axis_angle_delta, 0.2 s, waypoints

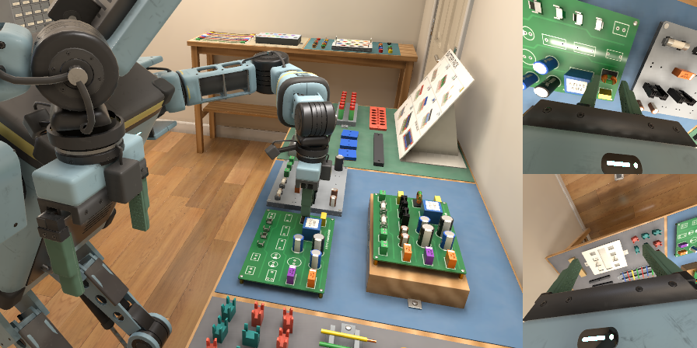R 380 -282 1118, 0 0 -100, 0 100 0, 110. L 498 219 907, 0 0 -100, -11 99 0, 35. Base. Camera 664 -590 1423, -29 83 -47, 94 33 2

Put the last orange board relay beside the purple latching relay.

right position: 0.0 0.0 0.0
left position: -0.6 1.3 2.2; rotation: 0.07 0.88 0.48 0.1
base: 0.0 0.0 0.0
